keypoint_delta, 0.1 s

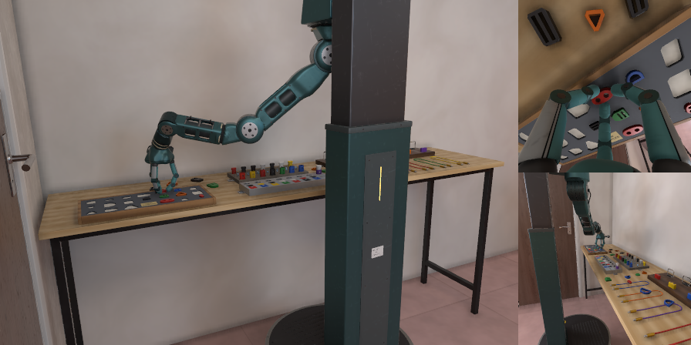R -353 389 1408, 0 100 0, 74 0 -67, 24, tips 0 -18 152, 18 10 152, -19 11 152. Base. Camera 426, -1 24 97, 100 3 0

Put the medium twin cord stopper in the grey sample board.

R500500500503501497497501503t500501500i499500500m501499500 B500500500
